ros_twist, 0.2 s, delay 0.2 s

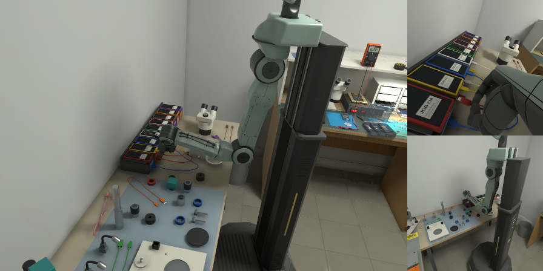R 488 -162 848, 26 -12 -96, -39 -92 1, 0, tips 22 45 129, 25 63 131, 8 54 76, -13 52 68. Base. Camera 456 1127 1745, -11 -85 -52, -99 9 6

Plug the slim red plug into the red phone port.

twist: {linear: {x: 0.011, y: 0.018, z: -0.058}, angular: {x: 0.00, y: 0.00, z: 0.03}}
gripper: {position: 0.000}
thumb: {thumb_x: 0.002, thumb_y: -0.011, thumb_z: 0.002}
index: {index_x: -0.001, index_y: 0.007, index_z: 0.005}
middle: {middle_x: 0.000, middle_y: 0.000, middle_z: 0.000}
ring: {ring_x: 0.000, ring_y: 0.002, ring_z: -0.007}
cmd_vel: {linear: {x: 0.000, y: 0.000}, angular: {z: 0.00}}
